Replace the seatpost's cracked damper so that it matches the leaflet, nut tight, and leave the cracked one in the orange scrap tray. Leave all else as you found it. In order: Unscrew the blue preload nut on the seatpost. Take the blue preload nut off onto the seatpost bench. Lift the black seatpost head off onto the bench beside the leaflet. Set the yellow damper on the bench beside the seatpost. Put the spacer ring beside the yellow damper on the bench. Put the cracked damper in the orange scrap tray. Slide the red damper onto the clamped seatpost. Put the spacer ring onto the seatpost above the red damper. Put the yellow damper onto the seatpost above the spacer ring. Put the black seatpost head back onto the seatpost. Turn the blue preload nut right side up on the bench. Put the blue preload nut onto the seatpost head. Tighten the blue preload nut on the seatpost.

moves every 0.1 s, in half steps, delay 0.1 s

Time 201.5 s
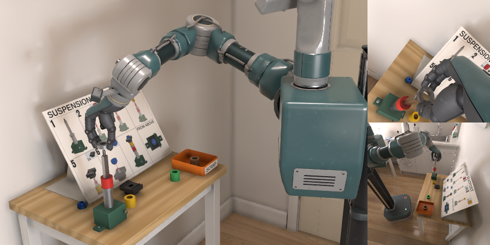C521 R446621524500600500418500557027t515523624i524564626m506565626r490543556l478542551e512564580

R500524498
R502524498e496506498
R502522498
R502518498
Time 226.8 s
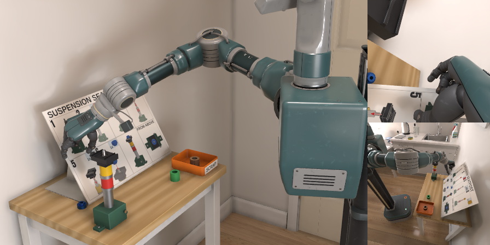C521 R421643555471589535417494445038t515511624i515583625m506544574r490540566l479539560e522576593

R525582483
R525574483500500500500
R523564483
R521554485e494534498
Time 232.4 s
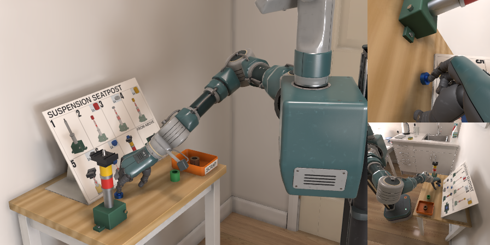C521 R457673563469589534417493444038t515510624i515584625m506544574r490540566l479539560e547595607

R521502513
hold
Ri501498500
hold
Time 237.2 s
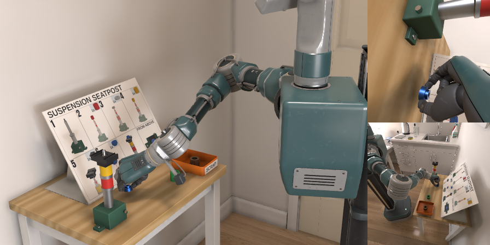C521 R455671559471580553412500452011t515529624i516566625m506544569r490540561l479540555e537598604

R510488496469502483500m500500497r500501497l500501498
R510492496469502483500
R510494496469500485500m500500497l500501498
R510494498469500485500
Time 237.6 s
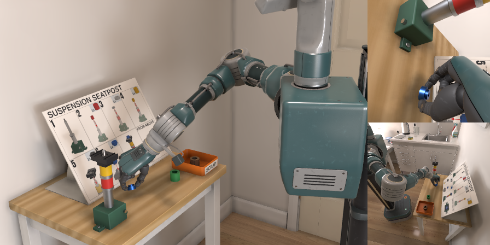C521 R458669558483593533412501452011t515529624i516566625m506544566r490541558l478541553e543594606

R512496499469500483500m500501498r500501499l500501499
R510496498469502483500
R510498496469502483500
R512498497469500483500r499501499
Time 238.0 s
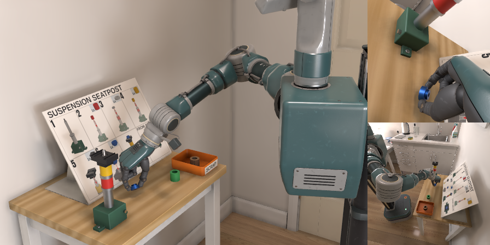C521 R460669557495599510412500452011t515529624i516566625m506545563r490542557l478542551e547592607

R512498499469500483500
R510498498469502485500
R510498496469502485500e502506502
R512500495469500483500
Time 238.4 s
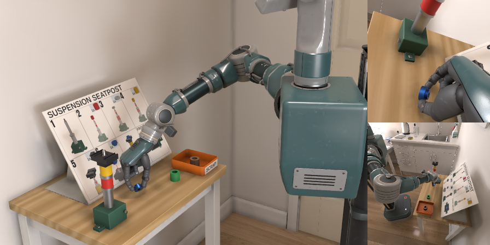C521 R463669556507599488412500452011t515529624i516566625m506545563r490542556l478542551e549592608

R510498494469500483500
R512502495469500483500
R512502495469500483500
R512508495469500483500
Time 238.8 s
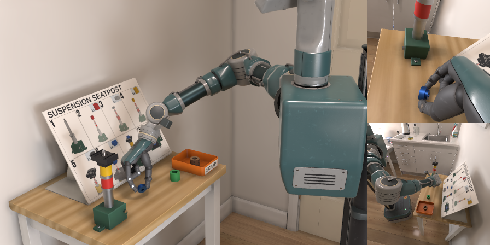C521 R465669555519592466412500452011t515529624i516566625m506545563r490542556l478542551e549595608

R512512493469500483500
R512516493469500483500
R510518494471502485500
R506512496482502491500
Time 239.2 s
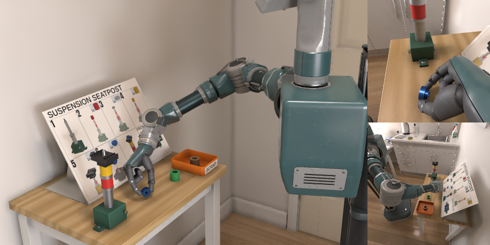C521 R468671553531578446413500451011t515529624i516566625m506545563r490542556l478542551e547601607

hold
hold
hold
hold
R502504498
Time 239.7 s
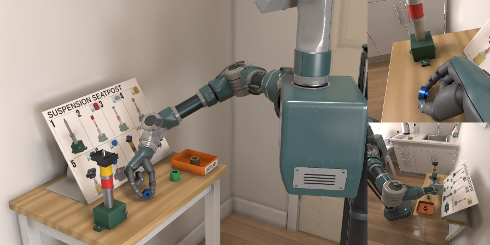C521 R468672553532575442412500452011t515529624i516566625m506545563r490542556l478542551e546604606

R502508498
R502510498
R500508498
R502506498
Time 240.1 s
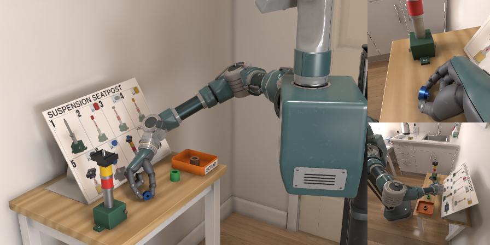C521 R468674553532575442412500452011t515529624i516566625m506545563r490542556l478542551e546604606

R502506498
R502506498
R502498498
hold
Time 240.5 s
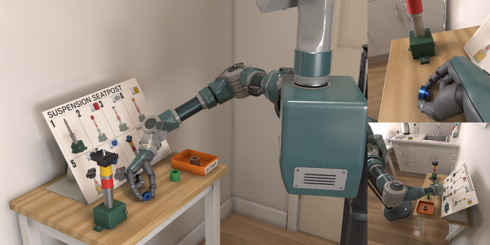C521 R468674553532575441412500452011t516529624i516566625m506545563r490542556l478542551e546605606

hold
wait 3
R502498496498498500500t501506498i501494498
Rt501500500i500499500
R500500498t500499500i500501500
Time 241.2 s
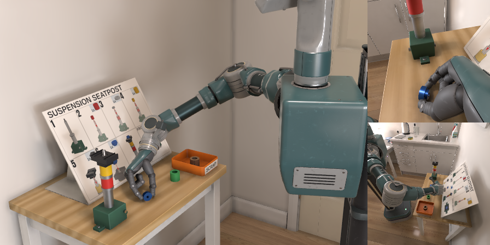C521 R468674553532574441412500452012t515529624i516566625m506545563r490542556l478542551e546605606

Rt500499500i500502500
Rt499498500i500502500
Rt500498500i500503500
Rt500493500i500505500m500499504r500500503l501498502
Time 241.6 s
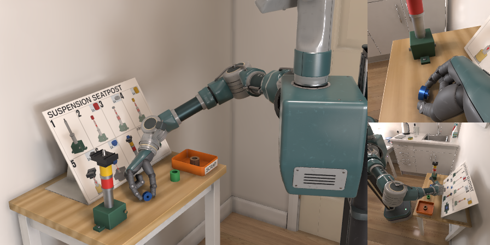C521 R468674553533574441413500451015t515527625i516568625m506545563r490542556l478542551e545605606

Rt500494500m500500506r500499504l500499503
Rm500500506r501497504l500498506
Rt499500500i500499500m500500506r500499505
R502496496510500504500t500498500i500502500m500499505l500500503
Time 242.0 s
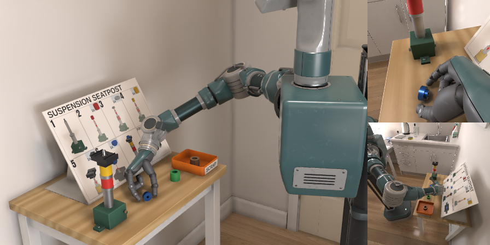C521 R468674553533574441413500451023t515521625i516573625m506544569r490541560l478540555e545605606

R504494494524500511500i499502500r500501503l501500502
R504492492531500517500r500500502
R504492492533500520500m500500501r500500502
R504494492533500518500l500500501
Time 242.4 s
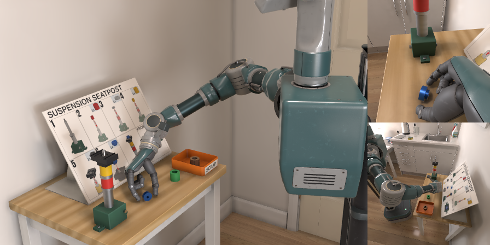C521 R468674552527584452413500451025t515519625i515575625m506543574r490541564l478539559e548602607

R504494492533500518500r500500501
R504494490535500518500
R504494490535498520500
R504496490533498520500
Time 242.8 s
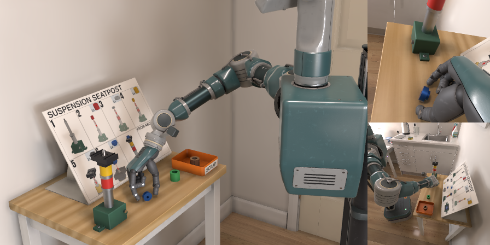C521 R469674552515596475412501452025t515519625i515575625m506543574r490541566l478539560e550596608

R506498490533500518500e496480502
R507498488535500518500
R505498488535498518500
R504500490535500518500
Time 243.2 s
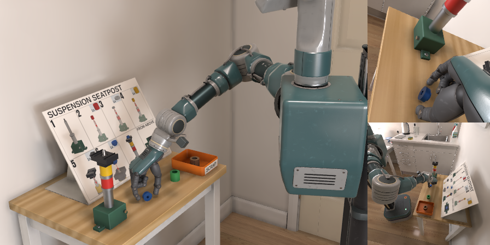C521 R469673551501600499413501452025t515519625i515575625m506543574r490541566l478539560e550592608

R504500492535500520500
R502500490533500520500
R502500490533498520500
R504502490535498520500
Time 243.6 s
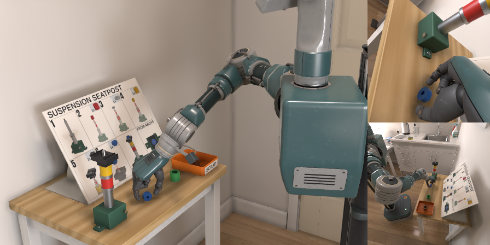C521 R469673550486595527412501452025t515519625i515575625m506543574r490541566l478539560e547596607

R504502490535500518500
R504502490535500518500e463516486
R502504492535500520500
R504504492535498520500
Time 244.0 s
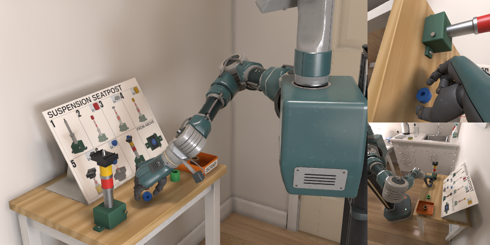C521 R469674550475585547412501452025t515519625i515575625m506543574r490541566l478539560e541599605

R504504490535500518500
R504502492525500513500
R502502494512500507500
R502500498
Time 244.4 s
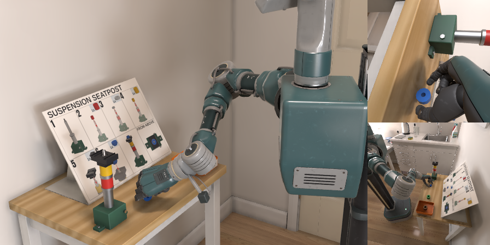C521 R470674549465568565412501452025t515519625i515575625m506543574r490541566l478539560e533605601

hold
Rt500501500i500499500
R502502500t500503500i500497500
R504504504t500508499i501492499m500500498r500500499l501500499
R504504504t500503500i500497500m500501500r500500501l501500500
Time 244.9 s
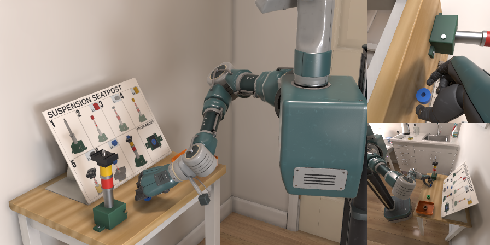C521 R470674549465567565412501452024t515520625i515574625m506543574r490541566l478539560e533605601

Rt500499500i500501500m500500501r500500501
Rm500500501
R502500498t500503500i500497500
Rt500505500i500495500
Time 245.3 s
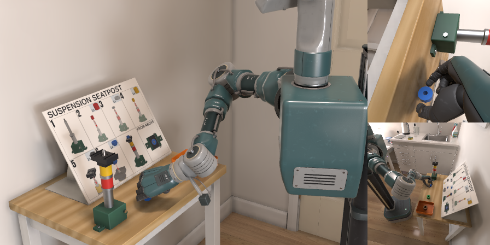C521 R470675550465567565412501452021t515522624i515572625m506543574r490540566l479539560e534605601

Rt500505500
Rt500505500i500495500
Rt500504500i500495500
Rt500501500i500499500
Rt500505498i500495498m500500499r500500499l500500499
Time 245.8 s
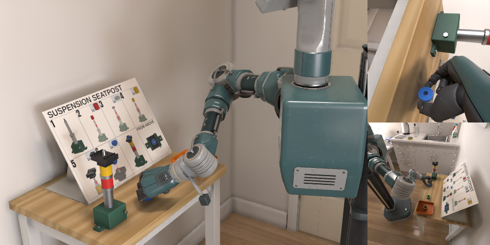C521 R470675550465567565412501452013t515527625i515567626m506543574r490540566l479539560e534605601

Rt501510497i502490497m500500497r500500497l500500497
Rt501513496i502487496
Rt501512497i502488497m500500497r500500497l501500497
Rm500500497r500500497
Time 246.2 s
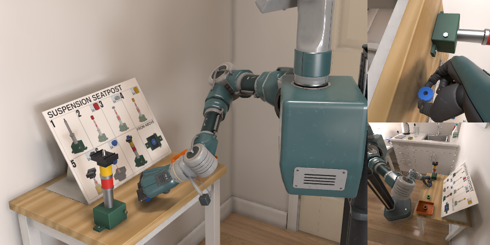C521 R470675550465567565412501452011t515528624i516566625m507543572r490540564l479539557e534605601

Rm500500497l501501498
Rm500500497r500500497l500500498
hold
R500494498m500500497r500501497l500500498
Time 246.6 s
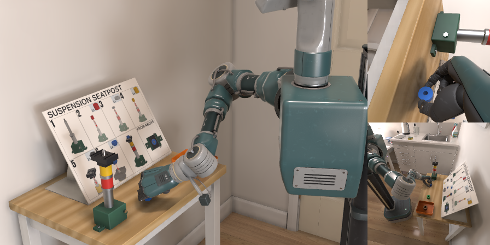C521 R470675550465567565412501452011t515528624i516566625m507544568r490540560l479540554e534605601

R500490498498500498500
R500488500486500493500m500500497r500501498l500501498
R500490504473500487500
R500490506467500482500m500501498r499501498l500501499
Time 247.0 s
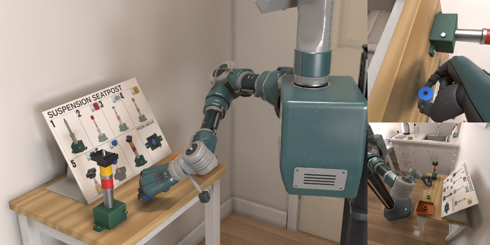C521 R470673550467573560412501452011t515528624i516566625m507544564r490541557l479540552e538602603

R498490504465500482500e541466520
R498490502465500482500
R498492504467500482500
R498492506467500482500
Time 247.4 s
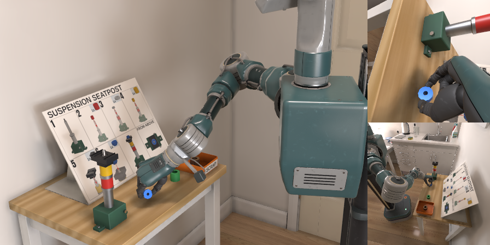C521 R470672551479589540412500452012t515528624i516566625m507545563r490542556l478541551e546596607

R498494506467500480500
R498496504465502480500
R498498504465502482500
R498498504467500482500
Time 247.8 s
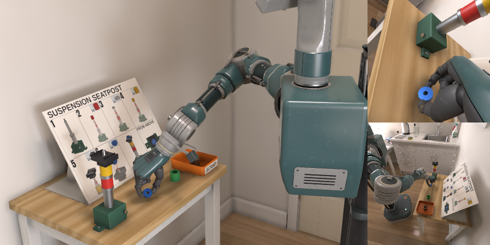C521 R470672551490598519412501452012t515528624i516566625m507545563r490542556l478541551e549593608

R500498506467500482500
R498498506467502482500
R498502506467502480500
R498502504467500480500
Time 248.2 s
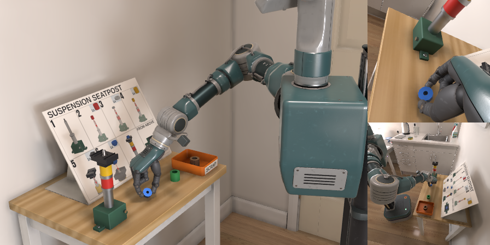C521 R469672552503600494412500452012t515528624i516566625m507545563r490542556l478541551e551591609

R498502502465500482500
R500502502465500482500
R502502502465500482500
R500502502467500482500
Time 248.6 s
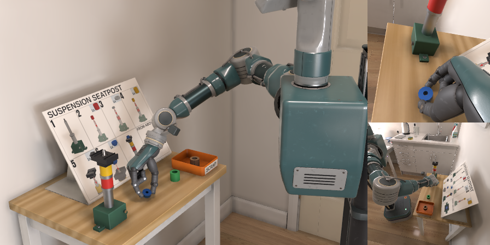C521 R469672552517594470413500452012t515528624i516566625m507545563r490542556l478541551e550595608

R498502502467500480500
R498502500465502480500
R500502500469502485500
R502502500482500491500
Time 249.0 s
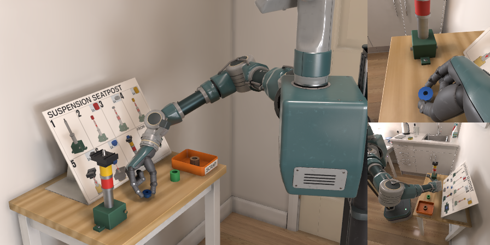C521 R469672552529580448412500452012t515528624i516566625m507545563r490542556l478541551e547601607

hold
hold
R502498498500500500500
R502502498
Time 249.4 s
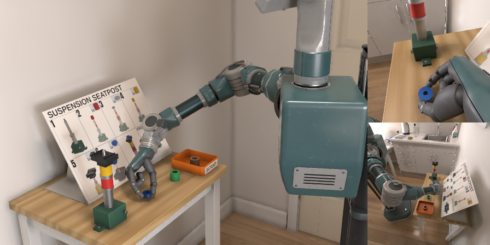C521 R469672552532574441413500452012t515528624i516566625m507545563r490542556l478541551e546603606

R502508498
R500510498e502512498
R500508498e502514498
R502506498t502512497r500501500l500501499e500512498
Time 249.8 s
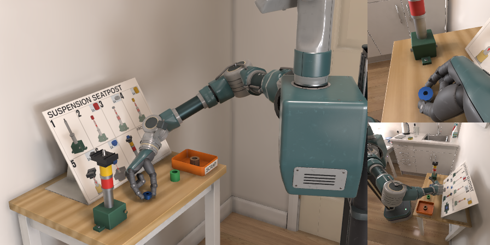C521 R469674552532574441412500452012t515528624i516566625m507545563r490542556l478541551e546605606

R502504498e500508498
R502504498
R500504498
hold
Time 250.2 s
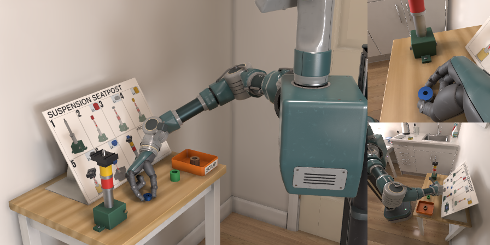C521 R469675552532574441413500452012t516528624i516565625m507545563r490543556l478542551e546606606

R502498498
hold
hold
hold
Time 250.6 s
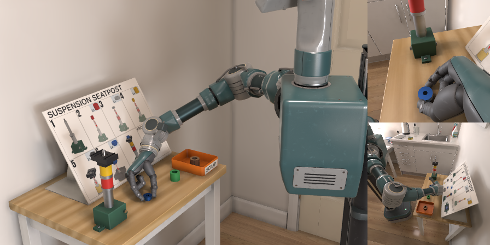C521 R469675552532574441413500452012t516528624i516565625m507545563r490543556l478542550e546606606

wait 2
Rt500508498i500493498
Rt500502500i500498500
Rt500499500i500501500
R500496496t500499500i501501500
R500480496t500498500i500502500
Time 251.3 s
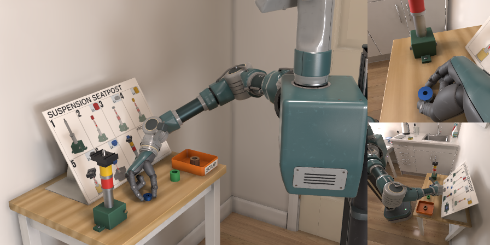C521 R469675552532574441413500452013t516527624i516567625m507545563r490543556l478542550e546606606

R500464496502500500500t500498500i500502500
R502460498510496504500t500494500i500506500m500499503r500499502l500499501
R502468496518490511500m500500506r500499504l501497503
R500472494523486513500t499495500i499504500m500499507l501499504
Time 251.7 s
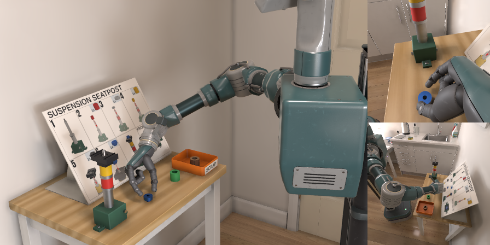C521 R469669552532576444413500451018t516524624i516570625m507544564r490542557l478542551e548603607

R500476494523486513500m500500506r500499506l501498504
R502484496516492509500m500500505l500499505
R502494498506496504500r500499504
R502500498r500500502l500501503
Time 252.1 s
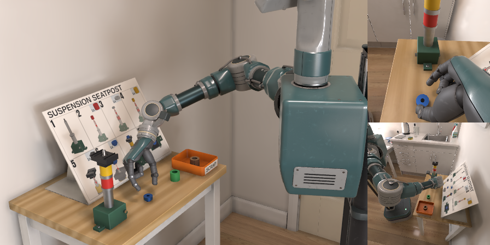C521 R469665552529586459418500443024t515519624i515574625m507544572r490541563l478539556e549599608

Rr500500502l501500502
Rm500500501
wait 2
R502500496
hold
R502498496
